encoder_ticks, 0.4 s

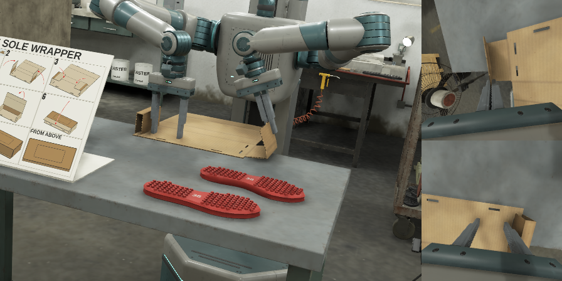R joints 105 26 -109 102 -79 76 69, 591 -92 835, 0 0 -100, 6 -100 0, 70. L joints 108 28 -106 118 -79 101 -90, 497 196 881, -3 42 -91, 6 -91 -42, 2. Torso joints 561. Base. Camera 2040 568 1278, -90 -33 -27, -37 92 12
3245,2338,813,3205,1150,2910,2837,70,3280,2366,841,3388,1147,3199,1021,2,561,0,0,2048

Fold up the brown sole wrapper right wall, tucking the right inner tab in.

3239,2339,810,3205,1146,2906,2837,70,3312,2310,755,3368,1161,3201,1027,0,560,0,0,2048
